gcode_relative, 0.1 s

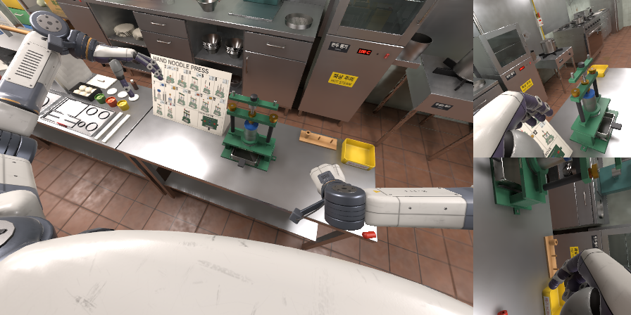R 382 -230 977, 16 -51 -84, 93 37 -4, 25, tips 15 19 124, 15 74 126, 6 44 74, -10 41 66, -21 39 60. L 566 375 1143, -14 -42 -90, -59 76 -26, 90, tips 15 6 124, 20 -99 125, 4 -99 125, -12 -99 121, -28 -99 105. Base. Head 9 58. Camera 118 11 1506, 52 8 -85, 16 -99 0

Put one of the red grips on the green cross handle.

T1 G91 G1 X-8.7 Y-18.3 Z-9.6 A-1.6 B-1.0 C-0.8 S25.5
T2 G91 G1 X0.0 Y0.0 Z0.0 A0.0 B0.0 C0.0 S90.2
